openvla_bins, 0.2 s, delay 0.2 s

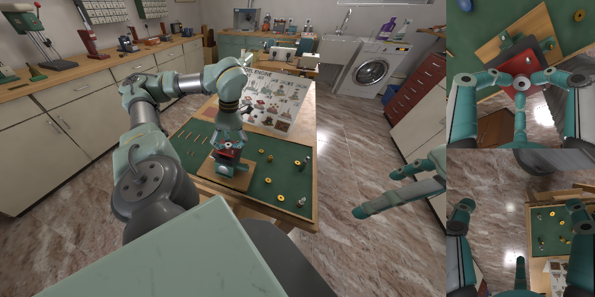R 309 103 245, 0 71 70, -52 -60 61, 142, tips 0 -82 147, 71 41 147, -71 41 147. L 18 -13 551, 1 72 69, 91 28 -30, 30, tips 0 25 133, 18 -11 133, -20 -12 133. Base. Head 59 45. Camera 538, 0 -71 -70

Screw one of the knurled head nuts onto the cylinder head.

128 128 128 128 128 128 255 128 128 128 128 128 128 128 128 128 128 128 128 128 128 128 68 128 128 128 128 128 128 128 128 128 128 128 128 128 128
